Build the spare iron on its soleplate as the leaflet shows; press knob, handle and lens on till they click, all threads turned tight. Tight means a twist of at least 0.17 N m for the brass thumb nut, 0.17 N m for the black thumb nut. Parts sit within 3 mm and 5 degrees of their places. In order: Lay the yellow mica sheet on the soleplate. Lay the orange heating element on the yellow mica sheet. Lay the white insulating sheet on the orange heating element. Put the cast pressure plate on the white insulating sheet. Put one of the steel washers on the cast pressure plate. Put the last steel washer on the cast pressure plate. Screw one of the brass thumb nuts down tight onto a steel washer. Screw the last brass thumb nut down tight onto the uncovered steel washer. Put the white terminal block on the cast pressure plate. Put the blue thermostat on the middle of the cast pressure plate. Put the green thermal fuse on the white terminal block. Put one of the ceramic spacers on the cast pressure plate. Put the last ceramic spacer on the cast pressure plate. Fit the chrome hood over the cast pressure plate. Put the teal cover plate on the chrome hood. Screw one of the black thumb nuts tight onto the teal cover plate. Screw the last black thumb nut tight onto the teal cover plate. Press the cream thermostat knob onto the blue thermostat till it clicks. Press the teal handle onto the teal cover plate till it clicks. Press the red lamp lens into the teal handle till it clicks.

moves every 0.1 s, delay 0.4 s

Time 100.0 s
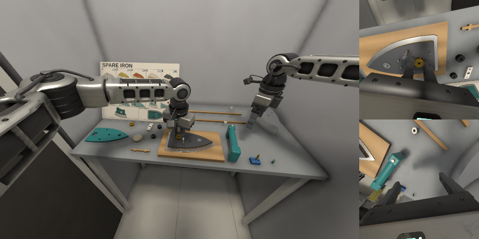C537 R578578345500600500572500570100e605515279 L500594337499600500418500557022e435530308

hold
hold
hold
hold
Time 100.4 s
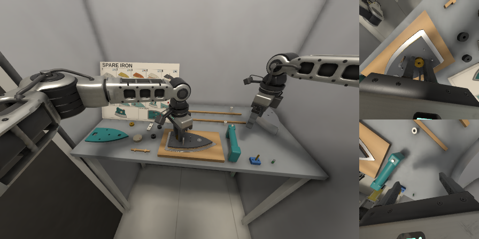C537 R578578345500600500572500570100e605515279 L500594337499600500446500584022e435530308

L500498500
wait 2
L500498500500477500510
L500498500500454500500
L499500500500445500500e500497500
L499501500500444500500
L500500500501444500500
L500500499500444501500e501498500
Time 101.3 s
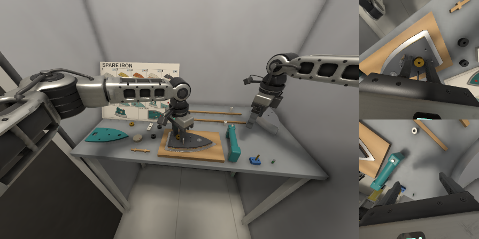C537 R578578345500600500572500570100e605515279 L500593337499600500429500570032e435530308

L500501499500443501500
L500500500500443500500e501496500
L500500500500444500500
L500500500500444500500
